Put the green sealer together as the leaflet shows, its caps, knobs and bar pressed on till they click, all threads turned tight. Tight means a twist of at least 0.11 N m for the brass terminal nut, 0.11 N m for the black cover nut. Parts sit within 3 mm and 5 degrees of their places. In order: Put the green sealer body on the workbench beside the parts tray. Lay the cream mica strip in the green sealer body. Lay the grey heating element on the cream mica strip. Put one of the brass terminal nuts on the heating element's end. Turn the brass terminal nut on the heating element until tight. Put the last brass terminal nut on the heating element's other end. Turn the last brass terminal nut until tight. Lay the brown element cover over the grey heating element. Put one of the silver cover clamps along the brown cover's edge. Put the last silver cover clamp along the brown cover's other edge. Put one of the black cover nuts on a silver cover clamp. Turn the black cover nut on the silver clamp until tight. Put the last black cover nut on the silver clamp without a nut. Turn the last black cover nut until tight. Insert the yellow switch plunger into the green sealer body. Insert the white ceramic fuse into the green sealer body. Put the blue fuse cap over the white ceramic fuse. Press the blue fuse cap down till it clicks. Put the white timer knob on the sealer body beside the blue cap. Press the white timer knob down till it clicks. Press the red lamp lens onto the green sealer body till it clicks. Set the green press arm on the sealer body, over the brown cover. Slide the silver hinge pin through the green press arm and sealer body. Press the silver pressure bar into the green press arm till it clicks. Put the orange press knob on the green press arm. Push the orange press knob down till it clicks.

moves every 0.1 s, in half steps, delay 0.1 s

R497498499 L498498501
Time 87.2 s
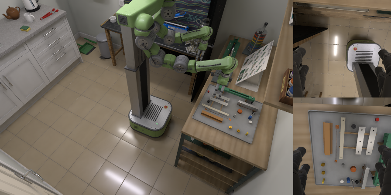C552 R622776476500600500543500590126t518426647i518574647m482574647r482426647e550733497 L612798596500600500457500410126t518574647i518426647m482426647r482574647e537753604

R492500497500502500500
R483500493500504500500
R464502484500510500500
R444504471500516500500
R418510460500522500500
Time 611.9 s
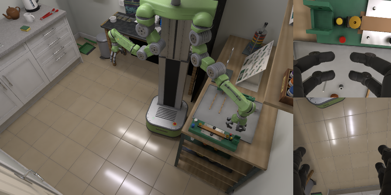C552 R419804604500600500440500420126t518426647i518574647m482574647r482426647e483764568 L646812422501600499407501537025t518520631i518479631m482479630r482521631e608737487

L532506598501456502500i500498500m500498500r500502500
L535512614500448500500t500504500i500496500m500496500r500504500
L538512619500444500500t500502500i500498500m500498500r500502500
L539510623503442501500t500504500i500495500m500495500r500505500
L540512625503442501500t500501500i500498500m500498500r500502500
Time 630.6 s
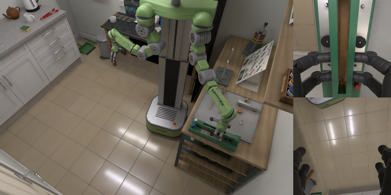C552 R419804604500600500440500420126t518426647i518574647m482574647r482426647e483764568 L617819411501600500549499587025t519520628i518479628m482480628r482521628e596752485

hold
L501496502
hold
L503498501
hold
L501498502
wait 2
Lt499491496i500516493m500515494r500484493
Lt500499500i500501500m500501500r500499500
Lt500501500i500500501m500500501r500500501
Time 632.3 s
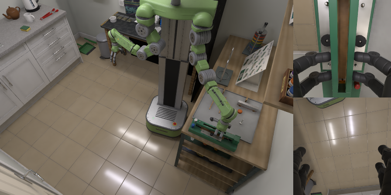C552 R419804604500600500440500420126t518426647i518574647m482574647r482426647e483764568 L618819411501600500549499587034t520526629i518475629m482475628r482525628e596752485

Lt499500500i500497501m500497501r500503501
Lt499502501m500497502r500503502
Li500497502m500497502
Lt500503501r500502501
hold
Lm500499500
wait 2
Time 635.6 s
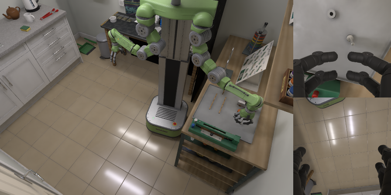C552 R419804604500600500440500420126t518426647i518574647m482574647r482426647e483764568 L668822435499600500594501466010t519514629i518489629m482488629r482512629e617757493

L510502506
hold
Li500499500
hold
hold
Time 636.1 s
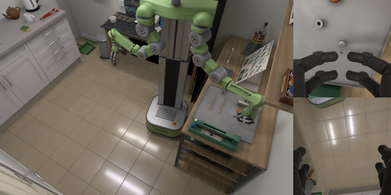C552 R419804604500600500440500420126t518426647i518574647m482574647r482426647e483764568 L669822436500600500593500462014t519515631i518485631m482485631r482515631e618757493

L498502501
L498508501
L499516503
L497520504
L497522504
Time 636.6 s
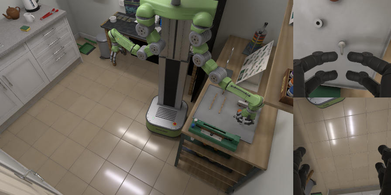C552 R419804604500600500440500420126t518426647i518574647m482574647r482426647e483764568 L669825436500600500593500462014t519515631i518485631m482485631r482515631e618758493

L499518503
L499514503
L499508503
hold
L500498500
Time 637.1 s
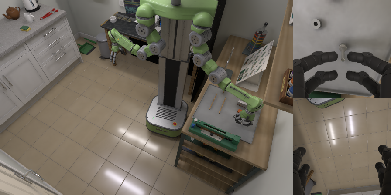C552 R419804604500600500440500420126t518426647i518574647m482574647r482426647e483764568 L669829436500600500593500462014t519515631i518485631m482485631r482515631e618759493

Lt500497500i500503500m500503500r500497500
Lt500495500i500505500m500505500r500495500
Lt500495500i500505500m500505500r500495500
Lt500496500i500505500m500505500r500495500
Lt500496500i500505500m500505500r500495500
Lt500501500i500501500m500505500r500495500
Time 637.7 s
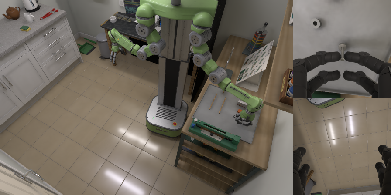C552 R419804604500600500440500420126t518426647i518574647m482574647r482426647e483764568 L669829436500600500593500462003t519510631i518490631m482491631r482508631e618759493

Lt500500499i500502499m500501499r500499499
Lt500499498i500504497m500502498r500498498
hold
Lt500497499m500503499r500497499
Li500503499
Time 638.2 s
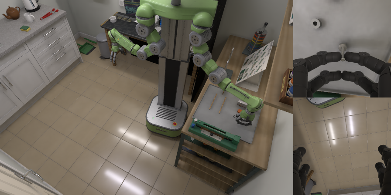C552 R419804604500600500440500420126t518426647i518574647m482574647r482426647e483764568 L669829436500600500593500462002t519510630i518491630m482493630r482507630e618759493

L499498503m500502499r500498499
hold
hold
hold
L499498498
L497498493
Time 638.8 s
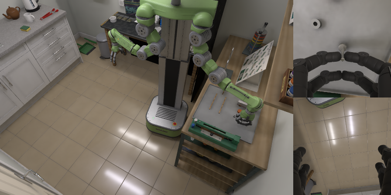C552 R419804604500600500440500420126t518426647i518574647m482574647r482426647e483764568 L669829436500600500593500462002t519509631i518491631m482493630r482506630e618759493

L491500486
L489502481
L487504477
L488504475
L489508477
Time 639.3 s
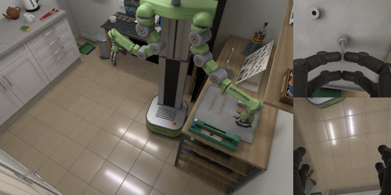C552 R419804604500600500440500420126t518426647i518574647m482574647r482426647e483764568 L667830430500600500593500462002t519509630i518491631m482493630r482506630e618758489

L489512477
L490514478
L490516480
L492518484
L491520486
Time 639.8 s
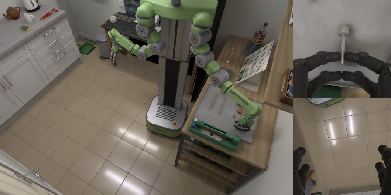C552 R419804604500600500440500420126t518426647i518574647m482574647r482426647e483764568 L664834425500600500593500462002t519509631i518491631m482493630r482506630e619756485

L493518490
L497514493
L497514495
L498514496
L499510498
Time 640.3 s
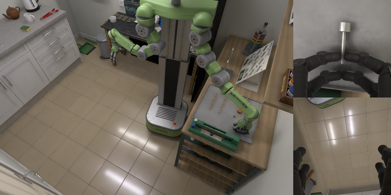C552 R419804604500600500440500420126t518426647i518574647m482574647r482426647e483764568 L663839422500600500592500462002t519509631i518491631m482493630r482506630e620755482

L498506501
L498502501
hold
hold
hold
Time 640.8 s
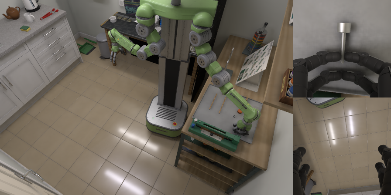C552 R419804604500600500440500420126t518426647i518574647m482574647r482426647e483764568 L663840422500600500593500462002t519509631i518491631m482493630r482506630e620755482

Lt500499500i500502499m500501500r500499500
Lt500501500i500501500m500501500r500499500
Li500499500m500499500r500501500
Lt500502500i500498500m500498500r500502500
Lt500502500i500497500m500497500r500503500
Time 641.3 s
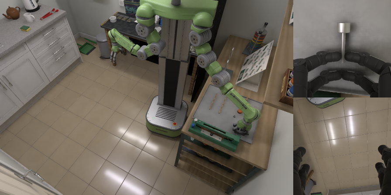C552 R419804604500600500440500420126t518426647i518574647m482574647r482426647e483764568 L663840422500600500593500462005t519511631i518490631m482492630r482508630e620755482

Lt500503500i500496500m500497500r500503500
Lt500505500i500494500m500493500r500507500
hold
Li500497500r500505500
hold
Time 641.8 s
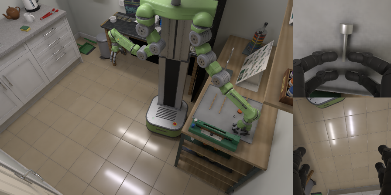C552 R419804604500600500440500420126t518426647i518574647m482574647r482426647e483764568 L663840422500600500593500462016t519516631i518484631m482485630r482515630e620755482

Lm500499500
hold
Lt500499500
hold
hold
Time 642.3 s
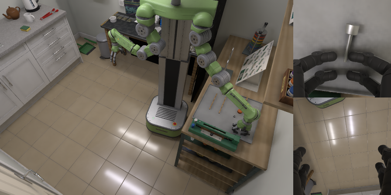C552 R419804604500600500440500420126t518426647i518574647m482574647r482426647e483764568 L663840422500600500593500462016t519516631i518484631m482484630r482516630e620755482

hold
L499494503
L499488503t500501500m500499500r500501500
L502484508502500499500
L504480518t500502500i500498500m500498500r500502500
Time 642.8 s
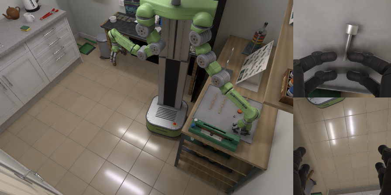C552 R419804604500600500440500420126t518426647i518574647m482574647r482426647e483764568 L664838423500600500593500462017t519517631i518484631m482484630r482516630e619755482

L511482532505500497500
L516484543507500497500t500502500i500497500m500498500r500502500
L520486550507500497500m500498500r500502500
L522488554507500497500t500502500m500498500r500502500
L521490552509500496500i500498500m500498500r500502500
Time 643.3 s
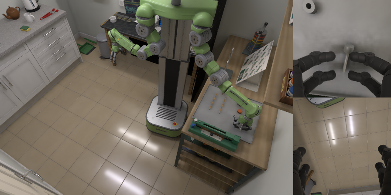C552 R419804604500600500440500420126t518426647i518574647m482574647r482426647e483764568 L668834433503600506593500462022t519519631i518481631m482481631r482519631e618758488

L518490547509500496500t500502500m500498500r500502500
L513494536
L510496524504500500500
hold
hold
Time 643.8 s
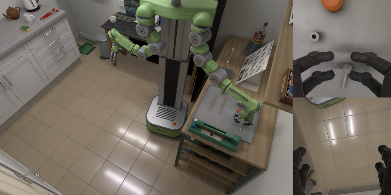C552 R419804604500600500440500420126t518426647i518574647m482574647r482426647e483764568 L671833441504599510593500462025t519521631i518479631m482479631r482521631e618759492

hold
L499498503
hold
L501494502499502498500
L502488499499504498500
L505488497500510500500
L509492496500514500500
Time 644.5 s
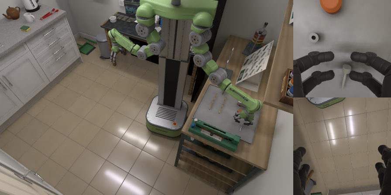C552 R419804604500600500440500420126t518426647i518574647m482574647r482426647e483764568 L672832441505599510591500459025t519521631i518479631m482479631r482521631e618759492

L511498495500516500500
L509504496500516500500
L507506497
L503508501500504500500
hold
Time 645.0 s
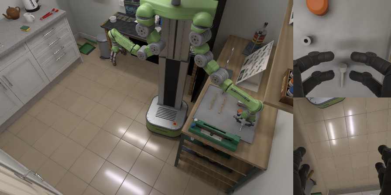C552 R419804604500600500440500420126t518426647i518574647m482574647r482426647e483764568 L674833439506599510587500450025t519521631i518479631m482479631r482521631e620758490

L499500503
hold
hold
L498502501
L499508503
L499514503
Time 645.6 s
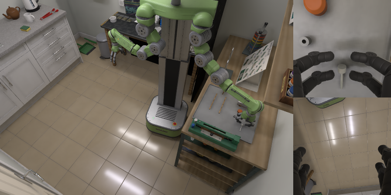C552 R419804604500600500440500420126t518426647i518574647m482574647r482426647e483764568 L674834439506599510586500449025t519521631i518479631m482479631r482521631e620758490

L501518502
L501518502
L500516500
L498512501
L499508503
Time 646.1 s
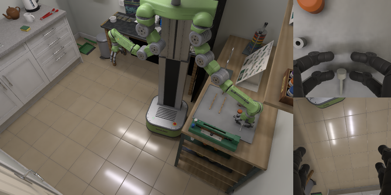C552 R419804604500600500440500420126t518426647i518574647m482574647r482426647e483764568 L674838439506599510586500450025t519521631i518479631m482479631r482521631e621758489

L499502503
hold
Lt500496500i500503500m500503500r500497500
Lt500494500i500506500m500505500r500495500
Lm500505500r500495500
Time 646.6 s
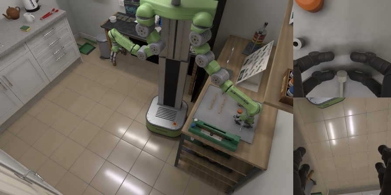C552 R419804604500600500440500420126t518426647i518574647m482574647r482426647e483764568 L674839439506599510586500449020t519517631i518482631m482481631r482519631e621759489

Lt500496500i500506500m500505500r500495500
Lm500505500r500495500
Lt500498500m500501500r500499500
Lt499501499i500502498m500502498r500498498
Lt499499498i500506496m500507496r500493496
Lt500495496i500511493m500512493r500488493
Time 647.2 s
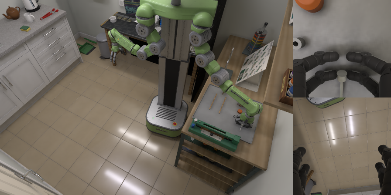C552 R419804604500600500440500420126t518426647i518574647m482574647r482426647e483764568 L674839439506599510586500449009t518514630i518489629m482485630r482515630e621759489

Lt500493495i500512493m500515492r500485492
Lt500495497
Li500504499
Lt500502501i500498501m500508496r500492496
Lt500505503i500493504m500502500r500498500
Lt500502503i500492505m500502501r500498501
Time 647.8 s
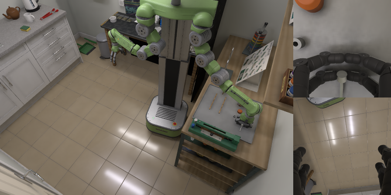C552 R419804604500600500440500420126t518426647i518574647m482574647r482426647e483764568 L674839439506599510586500449001t518511628i518495626m482486630r482515630e621759489

Li500493504m500503501r500497501
Lm500504500r500496500
Lm500505499r500495499
hold
Lm500506498r500494498
hold
L499496503m500507497r500493497
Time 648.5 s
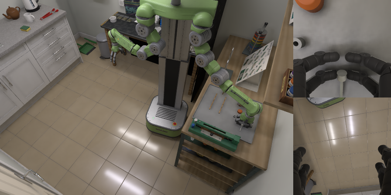C552 R419804604500600500440500420126t518426647i518574647m482574647r482426647e483764568 L674839439506599510586500449008t518512630i518488630m482485632r482515632e621759489

L498490501
L498482501m500507497r500492497
L496472497m500508496
L491464491498500501500r500492496
L481454480496500502500m500509496r500491496
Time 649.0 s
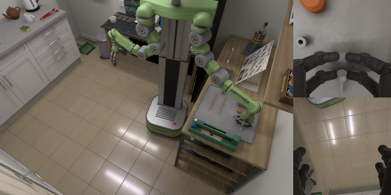C552 R419804604500600500440500420126t518426647i518574647m482574647r482426647e483764568 L674834438506599509586500450008t518512630i518488630m482485632r482514632e620758490

L471450472496500502500r500491495
L462442458495500503500m500510495
L456436450494498505500r500490494
L454434447492498506500
L456438450492498506500m500511494
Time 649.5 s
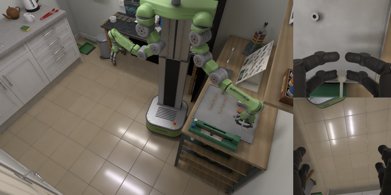C552 R419804604500600500440500420126t518426647i518574647m482574647r482426647e483764568 L663818426503600503587499450008t518512630i518488630m482485632r482514631e616754486

L462452458r500490494
L471470467495500504500r500489494
L481496480m500512494
L489514490
L495526498m500512493r500488494
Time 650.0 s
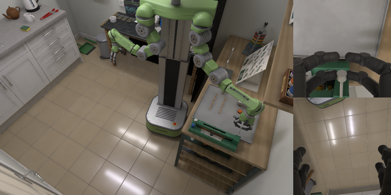C552 R419804604500600500440500420126t518426647i518574647m482574647r482426647e483764568 L657815419500600501587500451008t518512630i518488630m482486631r482514631e615751483

L498530501m500513493
L500524504
L500514504r500487493
L501506502m500513493
Le496512502
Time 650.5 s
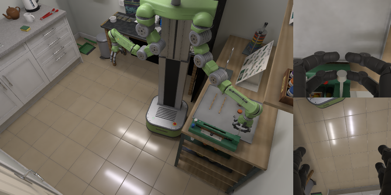C552 R419804604500600500440500420126t518426647i518574647m482574647r482426647e483764568 L657820419500600501587500451008t518512630i518488630m482486631r482514631e615752483

L499498503m500514492
hold
Lm500515492r500486492
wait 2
L498496501496498502500m500515492r500485492
L497496499
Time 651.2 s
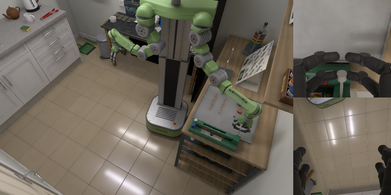C552 R419804604500600500440500420126t518426647i518574647m482574647r482426647e483764568 L657820419500600500587500451008t518512630i518488630m482486631r482514631e615753483

L497496499495500503500m500516491
L495496498495500503500
L496498500r500484491
L496500497
L496500497m500517491
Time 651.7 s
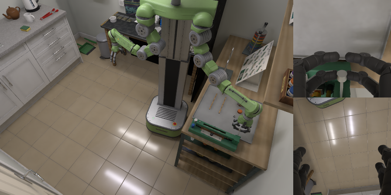C552 R419804604500600500440500420126t518426647i518574647m482574647r482426647e483764568 L656820418498600497587500451008t518512630i518488630m482486631r482514631e615754484

L496498497r500483491
L496498497
hold
L498498501m500517490r500483490
Lr500482490
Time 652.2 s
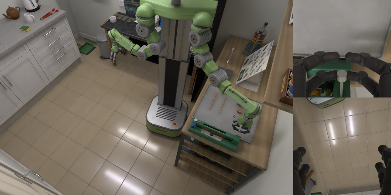C552 R419804604500600500440500420126t518426647i518574647m482574647r482426647e483764568 L656820417498600497587500451008t518512630i518488630m482486631r482514631e615753483

Lm500518490
hold
L498496501
L497496499
L496498497r500481489
L496498495m500519489
L496498495
hold
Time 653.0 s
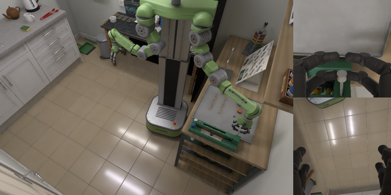C552 R419804604500600500440500420126t518426647i518574647m482574647r482426647e483764568 L655820416498600497587500451008t518512630i518488630m482486631r482514631e615753482

L498498501
Lr500480488
hold
Lm500520488
L497498499
L495498494
L492496488
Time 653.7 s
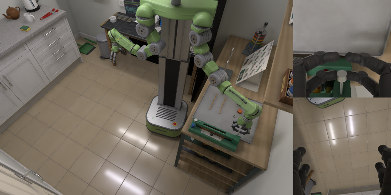C552 R419804604500600500440500420126t518426647i518574647m482574647r482426647e483764568 L654820414498600497587500451008t518512630i518488630m482486631r482514631e615752481

L490496483r500479488
L487498482
L487498482m500521487
L490496485r500479487
L489498487
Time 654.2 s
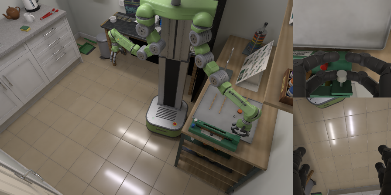C552 R419804604500600500440500420126t518426647i518574647m482574647r482426647e483764568 L652820410498600498587500451008t518512630i518488630m482486631r482514631e614750478

L490498489
L492498488
L494498492m500522487
L496496495
Lr500478486
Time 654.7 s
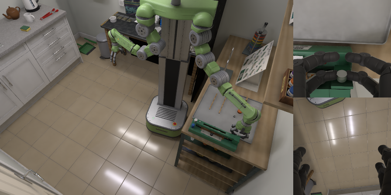C552 R419804604500600500440500420126t518426647i518574647m482574647r482426647e483764568 L650820407498600498587500451008t518512630i518488630m482486631r482514631e614748475

hold
Lm500522486
hold
Lt500503500i500497500m500519487r500481487
Lt500509500i500491500m500513488r500487488
Lm500512489r500488489
Lm500510490r500490489
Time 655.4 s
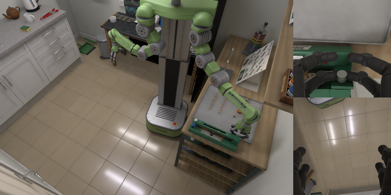C552 R419804604500600500440500420126t518426647i518574647m482574647r482426647e483764568 L650820407498600498587500451021t518519630i518482630m482486629r482514629e614748475

Lm500509492r500491491
Lm500508493r500492492
Lm500507494r500493494
Lm500506495r500494496
Lm500505496r500495497
